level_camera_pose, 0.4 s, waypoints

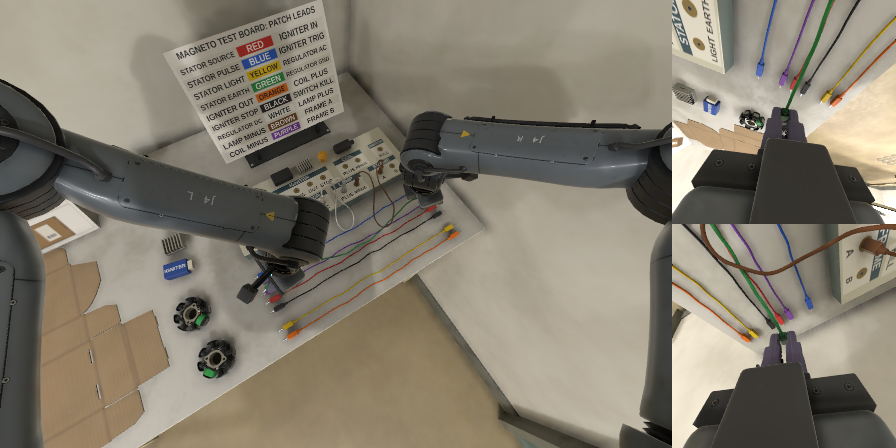R 230 612 347, 31 92 25, -26 -17 95, 11. L -145 613 123, -35 93 -14, 63 12 -76, 11. Base. Head -3 66. Camera 736, 0 92 40, 100 0 0
R558653337531592525474483595011 L464653281465593486563512424011 B500500500 E500500

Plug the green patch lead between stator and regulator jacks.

R528647331498597523502477597000 L457648289488599513577517439000 E499500
